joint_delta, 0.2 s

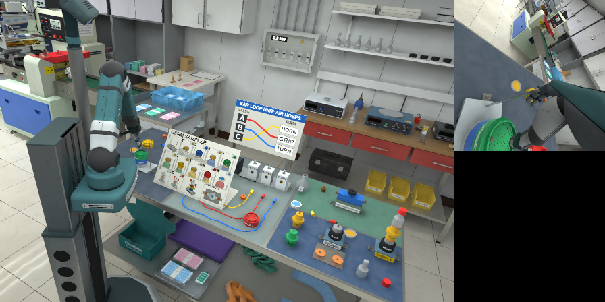R joints -89 30 120 -10 -27, 76 538 972, 27 11 -96, -34 94 1, 72, tips 15 2 124, 24 88 125, 6 90 125. Torso joints 701. Base. Camera 429 -1026 1786, 9 88 -47, 99 -5 9

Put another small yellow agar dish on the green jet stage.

R492543387578545478t501519500i499493501m500494500 B500500500
